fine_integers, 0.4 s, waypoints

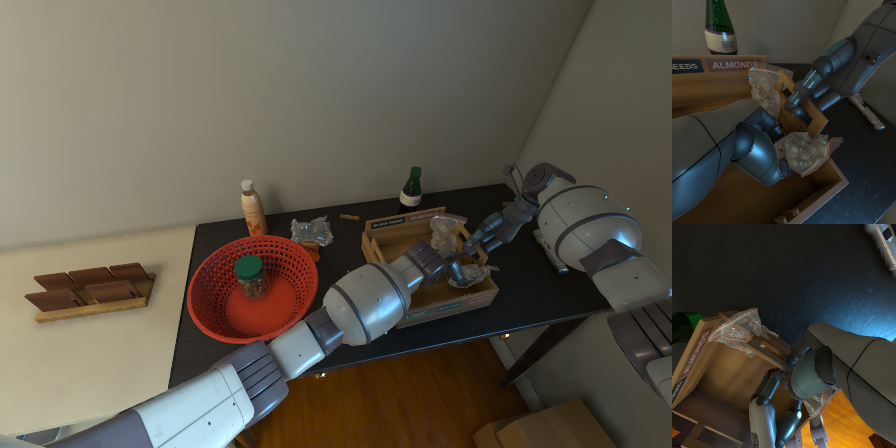R 800 -231 871, -42 79 -46, 21 -41 -89, 0, tips 21 60 149, 27 72 153, 6 67 151. L 737 -226 796, 0 -66 -75, -96 -21 18, 21, tips 23 -41 152, 30 -84 154, 6 -80 155. Base. Head 12 44. Camera 140 17 1528, 70 15 -69, 21 -98 0
80012,-23112,87107,-20013,-4921,3060,0,2085,5993,14881,2713,7188,15348,642,6726,15106,73721,-22609,79576,20017,-15080,5669,2093,2333,-4072,15239,2957,-8391,15395,591,-8018,15549,0,0,0,2108,7676

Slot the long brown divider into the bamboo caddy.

80016,-23133,87257,-20048,-4967,3039,0,2534,8112,13775,2877,4987,14456,667,6319,14906,73040,-23109,83463,19996,-15063,5685,496,2269,-5110,14950,2955,-7721,15237,607,-7288,15274,11,-13,-1,2083,7676
